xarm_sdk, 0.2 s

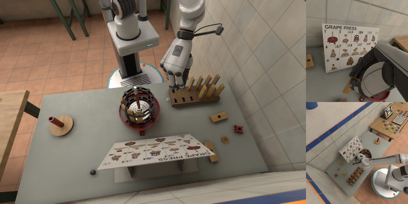R 643 78 268, 20 13 -97, 51 -86 -1, 5, tips 21 51 176, 35 76 178, 9 79 178, -14 61 80, -31 60 72. Base. Camera 945 -193 806, -44 19 -88, 39 92 0
arm.set_servo_cartesian([642.6, 78.3, 268.2, -179.4, -14.1, 30.5])
arm.set_gripper_position(34)
arm.move_thumb(21.1, 50.8, 176.3)
arm.move_index(34.8, 76.2, 178.3)
arm.move_middle(9.4, 78.8, 177.6)
arm.move_ring(-14.1, 61.0, 79.7)
arm.move_little(-31.4, 59.8, 71.9)
base.move(0.0, 0.0, 0.0)

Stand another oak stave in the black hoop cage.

arm.set_servo_cartesian([645.1, 54.9, 279.0, -179.6, -14.8, 39.6])
arm.set_gripper_position(0)
arm.move_thumb(24.1, 77.5, 166.8)
arm.move_index(30.8, 62.9, 172.3)
arm.move_middle(7.5, 66.0, 171.6)
arm.move_ring(-14.3, 61.3, 79.5)
arm.move_little(-30.9, 59.8, 71.8)
base.move(0.0, -0.1, 0.0)
